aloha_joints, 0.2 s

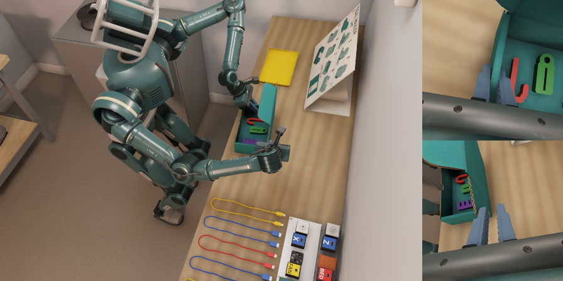R joints 69 16 -25 52 -97 104 -68, 596 -111 170, -8 75 -66, 99 10 0, 14. L joints 109 33 -127 123 -129 66 109, 469 141 37, 57 6 -82, 11 -99 0, 9. Torso joints 357. Base. Camera 703 -816 1198, -26 52 -81, 94 33 -9
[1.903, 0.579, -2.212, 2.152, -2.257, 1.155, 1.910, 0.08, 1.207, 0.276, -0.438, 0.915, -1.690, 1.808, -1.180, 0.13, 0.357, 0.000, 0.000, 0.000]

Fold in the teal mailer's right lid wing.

[1.904, 0.579, -2.212, 2.153, -2.256, 1.155, 1.910, 0.00, 1.178, 0.279, -0.467, 0.944, -1.717, 1.787, -1.155, 0.13, 0.357, 0.000, 0.000, 0.000]
